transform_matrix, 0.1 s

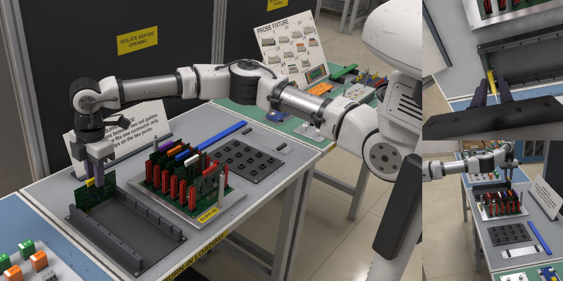R 721 431 100, 2 0 -100, -96 -27 -2, 23. Base. Camera -121 686 737, 70 -49 -52, -55 -83 5
matrix: 0.268 -0.963 0.018 0.721 -0.963 -0.268 -0.001 0.431 0.006 -0.017 -1.000 0.100; gripper: 0.023
base: 0.000 0.000 0.000

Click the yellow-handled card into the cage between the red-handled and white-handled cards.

matrix: 0.268 -0.963 0.025 0.720 -0.963 -0.269 0.001 0.431 0.006 -0.024 -1.000 0.097
